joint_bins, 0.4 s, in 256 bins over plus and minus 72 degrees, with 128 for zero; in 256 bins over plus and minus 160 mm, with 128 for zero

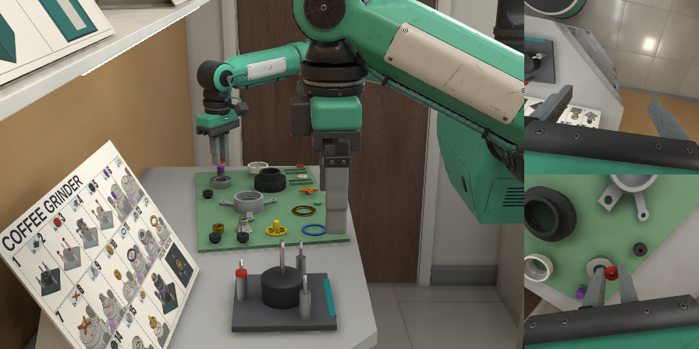R joints 96 44 -96 89 -86 88 -101, 651 -271 976, 0 -1 -100, 57 82 -1, 19. L joints 166 80 -137 99 -74 116 -162, 430 559 1201, 0 0 -100, 0 100 0, 110. Torso joints 605. Camera 476 1187 1457, 5 -94 -34, -100 -4 -3

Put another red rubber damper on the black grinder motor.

128 115 131 141 129 129 155 30 128 128 128 128 128 128 128 255 128
